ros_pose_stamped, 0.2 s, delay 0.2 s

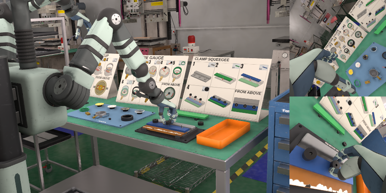R 484 -309 849, -1 0 -100, 93 -36 -1, 18, tips 13 25 104, 19 55 104, 5 57 105, -8 36 47. L 442 124 1218, 0 0 -100, -100 0 0, 81, tips 13 10 103, 18 -89 104, 3 -89 105, -11 -90 102. Base. Camera -610 -1126 1298, 74 63 -24, 64 -77 -6
right_pose: {position: {x: 0.4841, y: -0.3089, z: 0.8488}, orientation: {x: -0.823, y: -0.568, z: 0.003, w: 0.002}}
right_gripper: {position: 0.0183}
right_thumb: {thumb_x: 0.0127, thumb_y: 0.0249, thumb_z: 0.1035}
right_index: {index_x: 0.0194, index_y: 0.0547, index_z: 0.1044}
right_middle: {middle_x: 0.0046, middle_y: 0.0570, middle_z: 0.1050}
right_ring: {ring_x: -0.0083, ring_y: 0.0358, ring_z: 0.0470}
left_pose: {position: {x: 0.4424, y: 0.1238, z: 1.2181}, orientation: {x: 0.707, y: -0.707, z: -0.001, w: 0.001}}
left_gripper: {position: 0.0806}
left_thumb: {thumb_x: 0.0126, thumb_y: 0.0103, thumb_z: 0.1033}
left_index: {index_x: 0.0177, index_y: -0.0890, index_z: 0.1043}
left_middle: {middle_x: 0.0034, middle_y: -0.0895, middle_z: 0.1053}
left_ring: {ring_x: -0.0106, ring_y: -0.0901, ring_z: 0.1021}
base: {forward: 0.0000, left: 0.0000, turn_left: 0.000}

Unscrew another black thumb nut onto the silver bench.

right_pose: {position: {x: 0.4813, y: -0.3108, z: 0.8481}, orientation: {x: -0.512, y: -0.859, z: 0.001, w: 0.003}}
right_gripper: {position: 0.0033}
right_thumb: {thumb_x: 0.0109, thumb_y: 0.0386, thumb_z: 0.0991}
right_index: {index_x: 0.0187, index_y: 0.0486, index_z: 0.1028}
right_middle: {middle_x: 0.0047, middle_y: 0.0479, middle_z: 0.1019}
right_ring: {ring_x: -0.0083, ring_y: 0.0359, ring_z: 0.0470}
left_pose: {position: {x: 0.4419, y: 0.1230, z: 1.2183}, orientation: {x: 0.707, y: -0.707, z: 0.000, w: 0.000}}
